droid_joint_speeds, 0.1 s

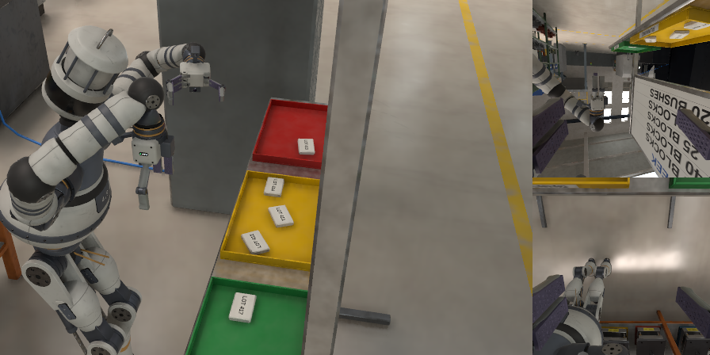R joints 170 40 64 83 -44 -115 42, 324 -245 1162, 0 0 -100, 0 -100 0, 120. L joints 143 88 84 126 -20 -43 139, 314 150 1171, 28 -95 -10, 96 29 -5, 120. Torso joints 417. Camera 706 -1255 1972, -11 80 -59, 99 16 4

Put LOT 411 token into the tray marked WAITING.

[0.00, 0.00, 0.00, 0.00, 0.00, 0.00, 0.00, 0.00, -0.02, -0.20, -0.03, -0.04, -0.15, 0.12, -0.19, 0.33, 0.000]
